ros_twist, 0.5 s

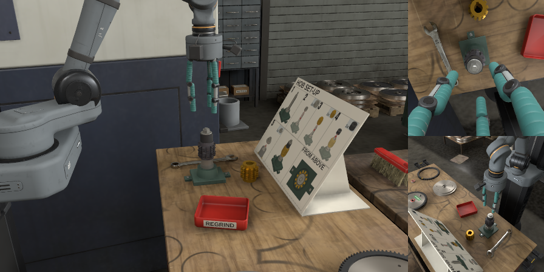R 508 200 235, 0 0 -100, 51 -86 0, 57. Base. Camera 352 -817 538, 13 92 -36, 99 -15 -2

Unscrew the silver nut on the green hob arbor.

twist: {linear: {x: -0.001, y: 0.006, z: -0.030}, angular: {x: 0.00, y: 0.00, z: -0.02}}
gripper: {position: 0.036}
cmd_vel: {linear: {x: 0.000, y: 0.000}, angular: {z: 0.000}}
